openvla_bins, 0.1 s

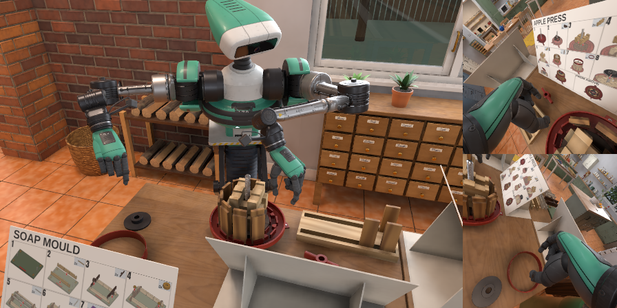R -310 61 975, 2 86 50, 53 42 -74, 28, tips 15 17 124, 15 77 125, 6 43 74, -10 40 66, -21 39 60. L 148 117 959, -4 89 45, -74 -33 59, 27, tips 15 -18 124, 15 -76 125, 6 -44 74, -10 -41 65, -22 -39 59. Base. Camera 1598, -2 -86 -51

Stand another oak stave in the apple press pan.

128 128 128 128 128 128 75 128 128 128 128 128 128 128 128 128 128 128 128 128 128 128 149 134 129 130 120 121 73 128 128 128 128 128 128 128 128 128 128 128 128 128 128 128 128 128 128
